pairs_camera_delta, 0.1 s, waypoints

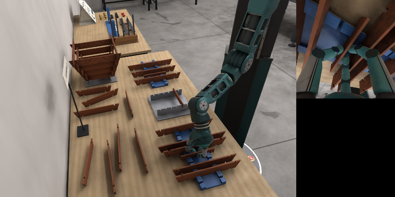R 225 240 995, 2 72 70, -25 -67 70, 15, tips 0 -15 153, 13 8 153, -14 8 152. Base. Camera 851, -5 -78 -62

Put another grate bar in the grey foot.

position x=+0 y=-1 z=+0 rotation rx=-0.1 ry=-0.1 rz=+0.0 grip=-6 thumb thumb_x=+0 thumb_y=+4 thumb_z=+0 index index_x=-3 index_y=-1 index_z=+0 middle middle_x=+3 middle_y=-1 middle_z=+0 | base forward=+0 left=+0 turn_left=+0.0
